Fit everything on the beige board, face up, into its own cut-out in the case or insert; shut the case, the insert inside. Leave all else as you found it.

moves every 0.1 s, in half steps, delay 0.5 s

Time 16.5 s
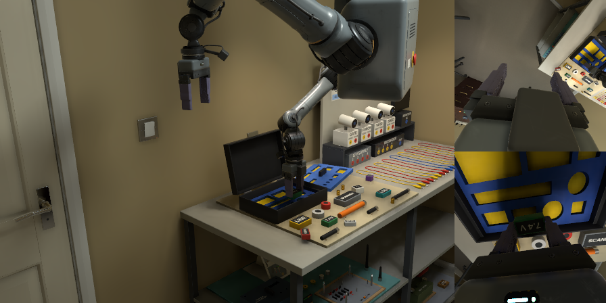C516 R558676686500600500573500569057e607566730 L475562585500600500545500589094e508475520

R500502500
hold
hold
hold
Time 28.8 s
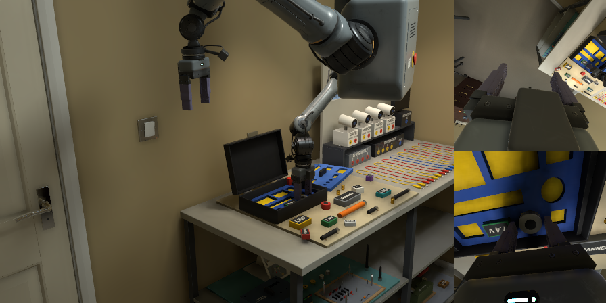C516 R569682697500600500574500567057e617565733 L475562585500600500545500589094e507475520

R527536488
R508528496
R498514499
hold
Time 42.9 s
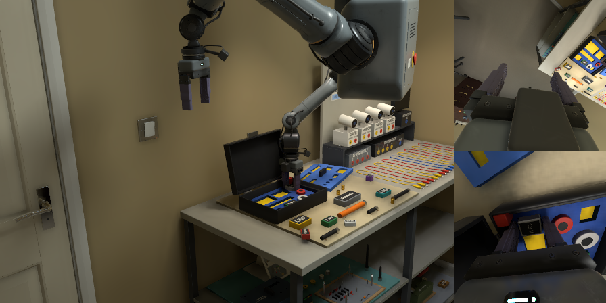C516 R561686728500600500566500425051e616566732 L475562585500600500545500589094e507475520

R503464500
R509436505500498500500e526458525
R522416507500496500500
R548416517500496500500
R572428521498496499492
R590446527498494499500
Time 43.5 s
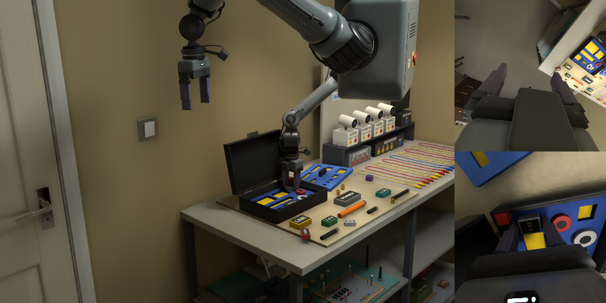C516 R561683728500600500566500425050e617565733 L475562585500600500545500589094e507475520

R595462531
R602476531500496500500
R602486531500494500500
R605494531
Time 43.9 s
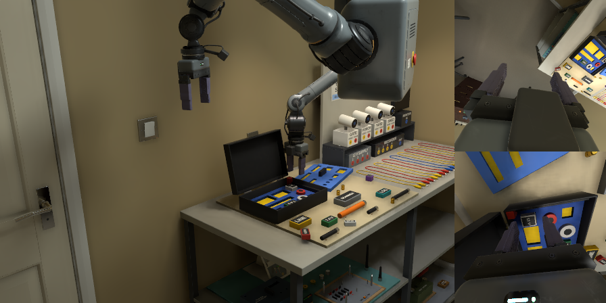C516 R569666731500600501568501427050e626554739 L475562585500600500545500589094e508475520

R605502531500496500500
R605508534500494500500
R604512532
R604516532500496500500
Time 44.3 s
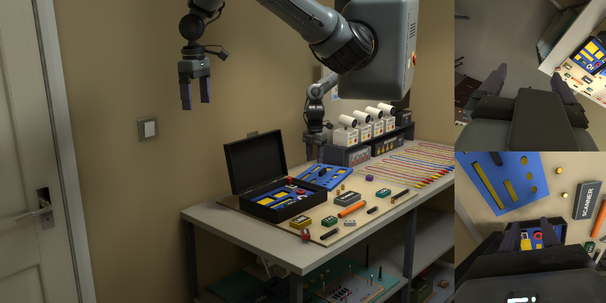C516 R591659738500600500571500429042e645541741 L475562585500600500545500589094e508475520

R602522531500496500500
R602526531500496500500
R601532530500494500500
R596540529
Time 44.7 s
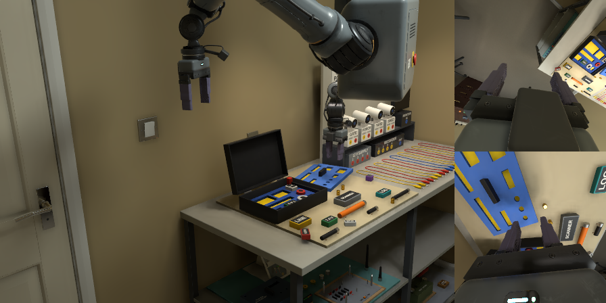C516 R614659745500600500573500432042e658531738 L475562585500600500545500589094e508475520

R588548527500496500500
R567552521500496500500
R545552514500496500500
R521542506
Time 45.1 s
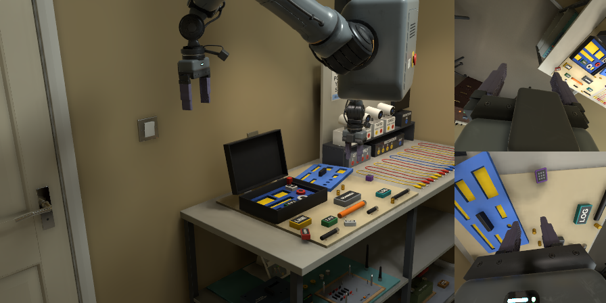C516 R637665752500600500576500435042e663526736 L475562585500600500545500589094e508475520

R507530501
R500514500
hold
hold
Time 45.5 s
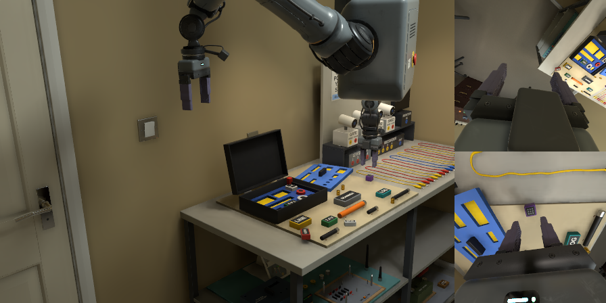C516 R654676758500600500578500437042e662532737 L475562585500600500545500589094e508475520

R498500499
hold
hold
R498500499
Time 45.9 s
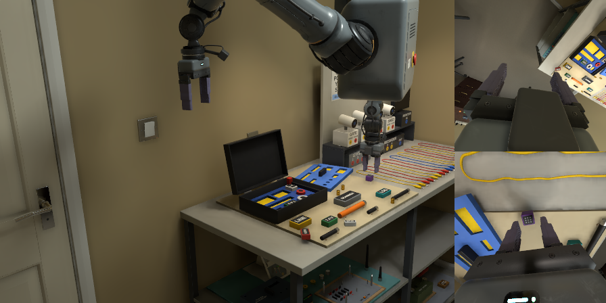C516 R656681758500600500578500438042e660538737 L475562585500600500545500589094e508475520

hold
hold
hold
R498520503
R496538505
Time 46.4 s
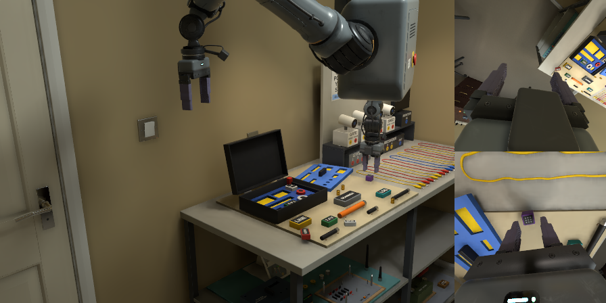C516 R656681758500600500578500438042e660538737 L475562585500600500545500589094e508475520

R496540502
R500530503e480530500
R500516503
hold
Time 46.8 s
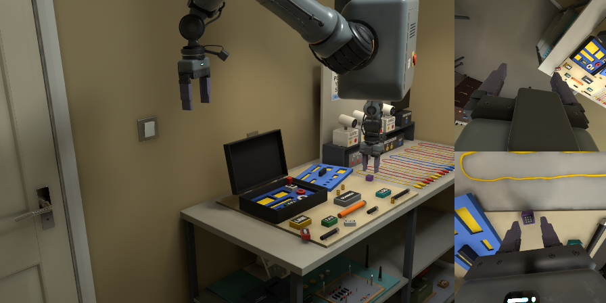C516 R656681758500600500578500438042e660538737 L475562585500600500545500589094e508475520

hold
R500500500500500500474
hold
hold
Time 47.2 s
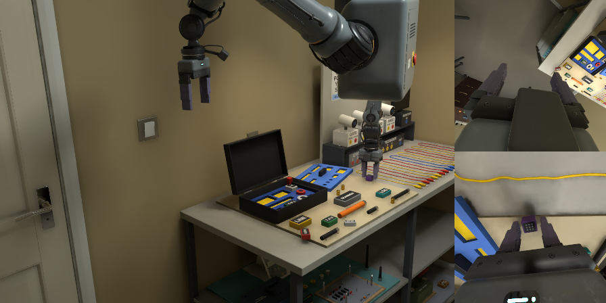C516 R655689759500600500578500438042e656546736 L475562585500600500545500589094e508475520

hold
hold
hold
hold
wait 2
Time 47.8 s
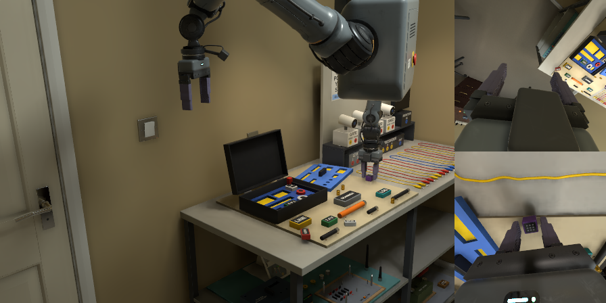C516 R655689759500600500578500438042e655547736 L475562585500600500545500589094e508475520

hold
R502500501
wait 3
R498486499
R494470495
R469462481500502500500
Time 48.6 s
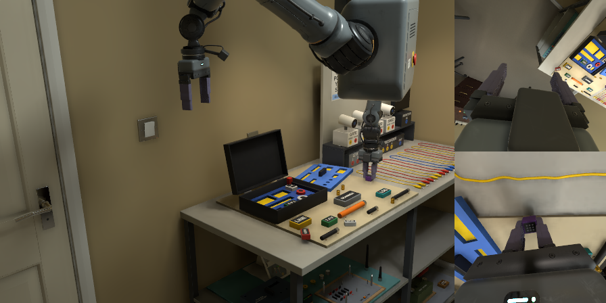C516 R655689759500600500578500438027e655547736 L475562585500600500545500589094e508475520

R441462459500504500500
R424466448500506500500
R420470446500506500500
R419472445498504499500
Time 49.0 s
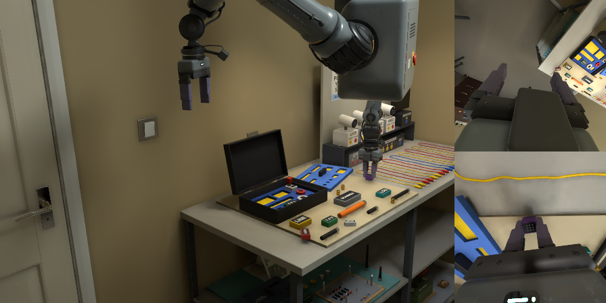C516 R655687759500600500578500438027e656546736 L475562585500600500545500589094e508475520

R417474443498504499500
R417476443500506500500
R417478443500506500500
R417482443500504500500
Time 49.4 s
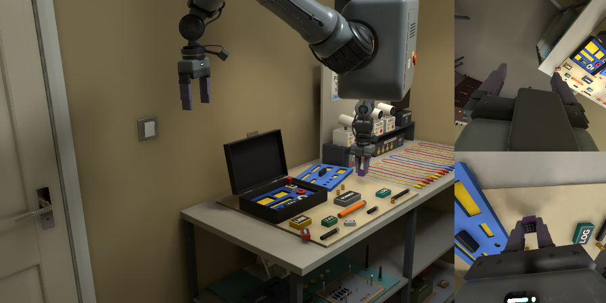C516 R642679750500600500576500435027e658537737 L475562585500600500545500589094e508475520

R414484444499504502500
R417486443499506502500
R416490442500506500500
R414496441500504500500e442540506
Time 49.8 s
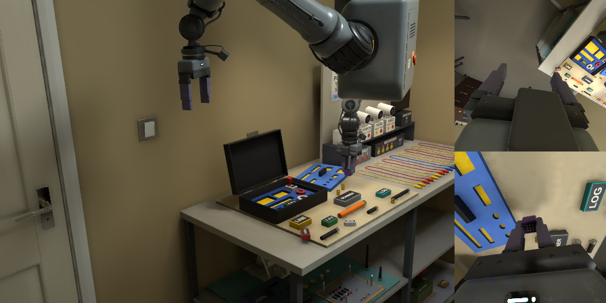C516 R626674739500600500574500432027e658536738 L475562585500600500545500589094e508475520

R414500444500504500500
R418510446498506499500
R425524447498506499500
R442540460500504500500
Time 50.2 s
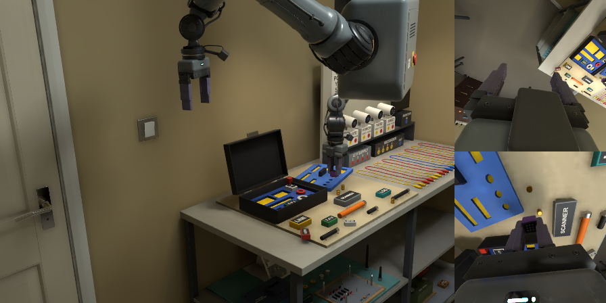C516 R605670724500600500571500429027e652540739 L475562585500600500545500589094e508475520

R467550477
R487542490500502500500
R497528498
R502514501
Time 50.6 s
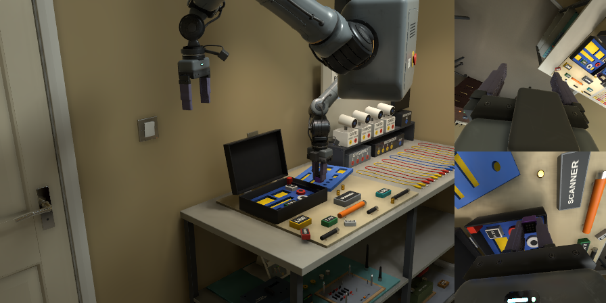C516 R586671711500600499568500426027e639550739 L475562585500600500545500589094e507475520

R500506500
R502504501
R500504500
hold
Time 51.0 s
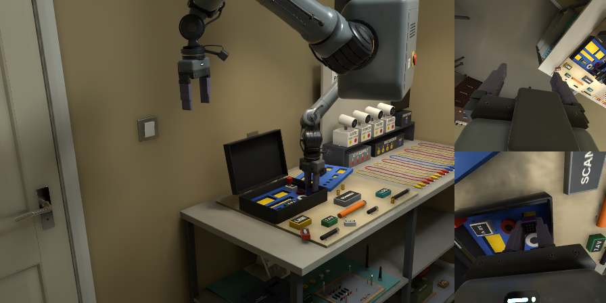C516 R580680707501600500566500425027e629560736 L475562585500600500545500589094e507475520

hold
hold
hold
R502502501
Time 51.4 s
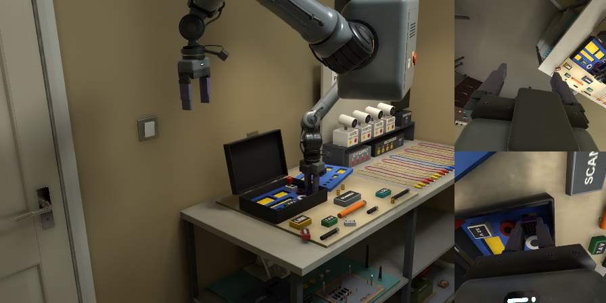C516 R580682707500600500566500425027e628561735 L475562585500600500545500589094e508475520

R502506501
R500508500
R498510499
R500512500
R502512501
R500508500502500501510
R500504500502500501509
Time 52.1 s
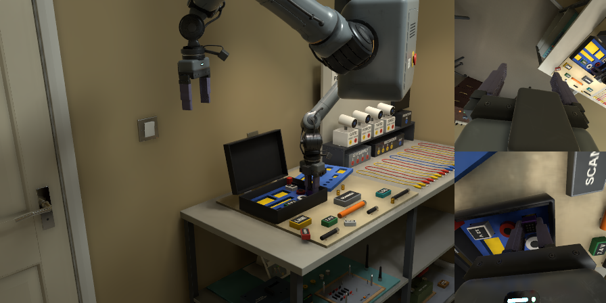C516 R580683707500600500566500425027e628562735 L475562585500600500545500589094e508475520

hold
R500500500
hold
hold
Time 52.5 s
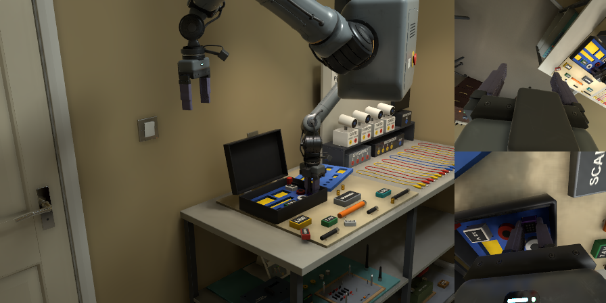C516 R580685707500600500566500425027e628563735 L475562585500600500545500589094e508475520

hold
hold
R500486500
R500466500
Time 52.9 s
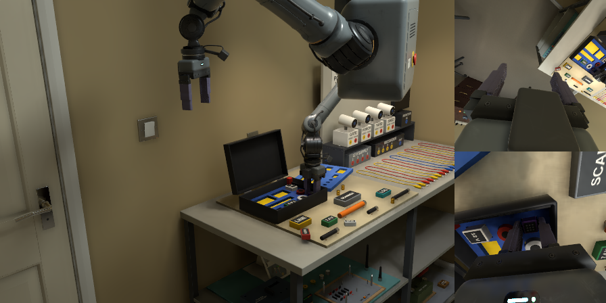C516 R580686707500600500566500425036e628564734 L475562585500600500545500589094e508475520

R506442499
R517424498
R543426493
R569444490498500499534
R589478486
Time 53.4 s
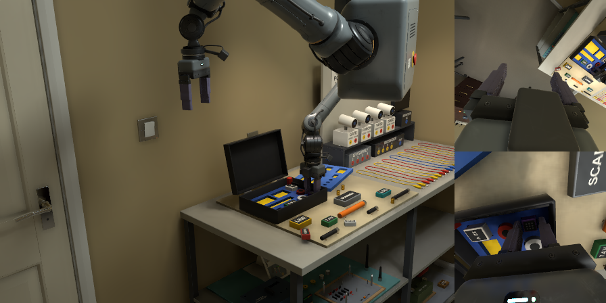C516 R580684707500600500566500425036e628563735 L475562585500600500545500589094e508475520

R595506485
R593528484
R584540487
R567546489e514502495
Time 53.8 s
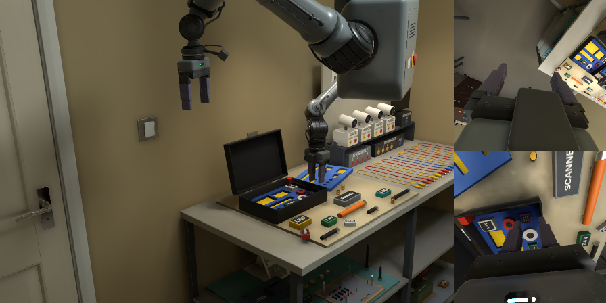C516 R587668706500600500566501425036e636554738 L475562585500600500545500589094e508475520

R547546491
R522538497
R508526499
R499512502
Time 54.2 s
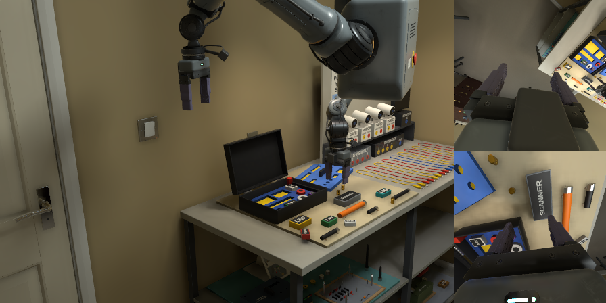C516 R607671703500600500566500425070e648547738 L475562585500600500545500589094e508475520

hold
hold
R499518502
R496538502
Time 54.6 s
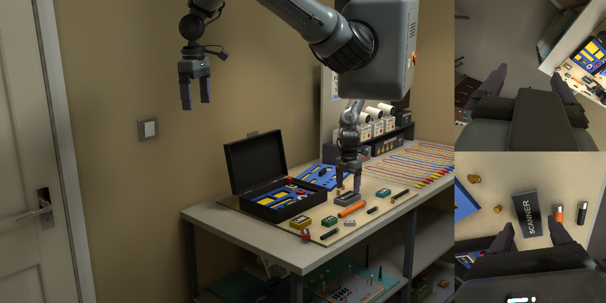C516 R616680702500600500566500425070e650550737 L475562585500600500545500590094e507475520

R497540500
R500530500
R502516501
hold
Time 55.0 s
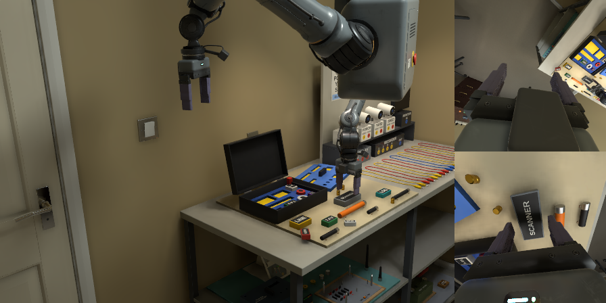C516 R616681702500600500566500425070e649551737 L475562585500600500545500589094e507475520

hold
R500500500500500500474
hold
hold
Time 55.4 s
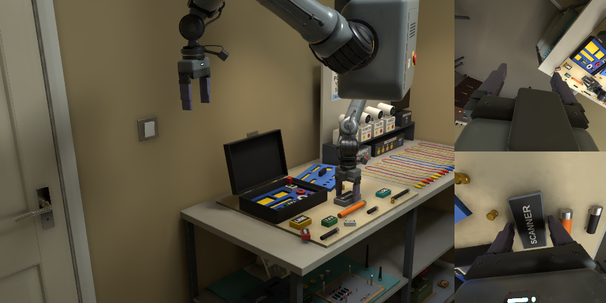C516 R615689702500600500566500425070e646556735 L475562585500600500545500589094e507475520

hold
hold
R499500502
hold
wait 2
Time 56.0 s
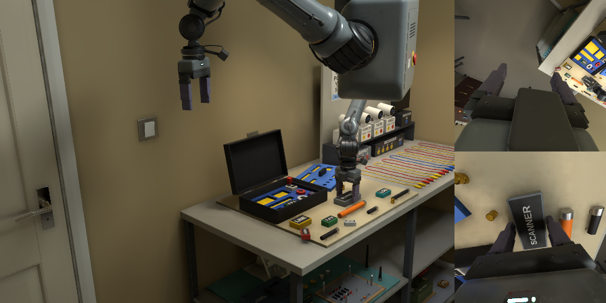C516 R615689702500600500566500425058e646557735 L475562585500600500545500589094e507475520

R499486502
R497468500
R483442499
R464426497
R440430499
R420446499
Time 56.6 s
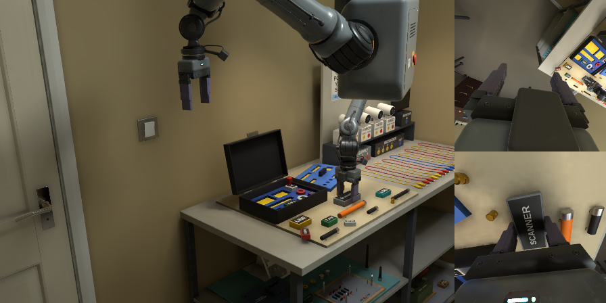C516 R615689702500600500566500425056e646557735 L475562585500600500545500589094e507475520

R404462496
R400474496e435524505
R398482497
R397488499
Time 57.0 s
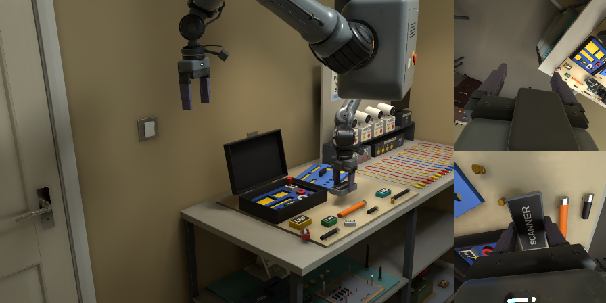C516 R610676702500600500566500425056e648550737 L475562585500600500545500589094e508475520

R397496496
R397500496
R397504496
R398508497
